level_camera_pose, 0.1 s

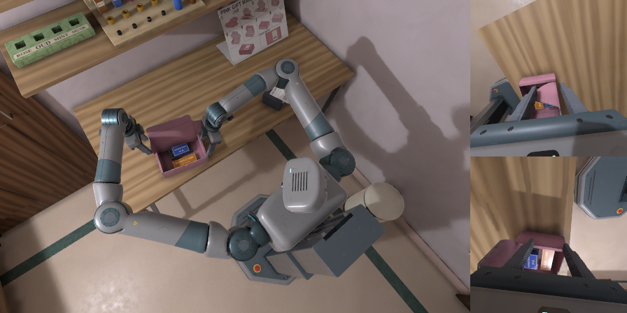R -128 1125 518, -25 96 -11, 39 0 -92, 76. L -382 1042 481, 12 99 6, -38 0 93, 61. Base. Camera 1205, 1 92 38, 100 -1 0
R468781379475596489539500408076 L405761370512599506462500593061 B500500500

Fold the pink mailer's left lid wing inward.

R468784380476597490539500408076 L410761372513599505461500592061
